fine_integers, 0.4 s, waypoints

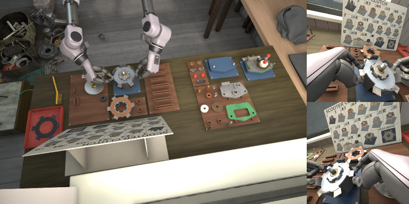R 357 -63 59, 3 77 -63, 98 -15 -14, 2, tips 15 32 123, 21 56 123, 5 42 70, -11 40 63, -27 37 56. L 357 81 60, 2 -70 -71, -98 -16 13, 10, tips 15 -28 124, 22 -62 126, 5 -45 62, -12 -43 56, -28 -40 51. Base. Camera 862 83 814, -41 6 -91, 15 99 0
35686,-6262,5946,-18497,-14822,-7344,247,1484,3161,12339,2129,5597,12274,500,4218,7046,-1137,4015,6324,-2705,3734,5601,35698,8092,6037,19222,-15477,6641,1028,1490,-2834,12434,2176,-6186,12575,500,-4539,6235,-1179,-4301,5556,-2778,-4032,5077,0,0,0

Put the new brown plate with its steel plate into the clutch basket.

37994,-6611,9571,-18403,-14987,-7644,1711,1519,2534,12453,2248,6993,12590,500,4338,7399,-1132,3987,6627,-2685,3705,5946,37656,9015,9584,19334,-15744,6817,1591,1493,-2468,12431,2168,-6687,12524,500,-4389,6785,-1179,-4201,5956,-2728,-3882,5477,6,7,0
